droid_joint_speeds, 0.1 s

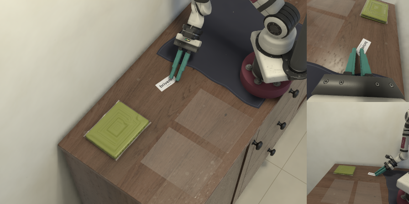R joints 46 52 131 66 58 -22, 299 -45 15, 45 62 -64, 83 -56 4, 11. Camera 485 925 1415, -6 -53 -85, -99 15 -2

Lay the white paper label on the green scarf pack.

[0.00, 0.00, 0.00, 0.00, 0.00, 0.00, 1.00]
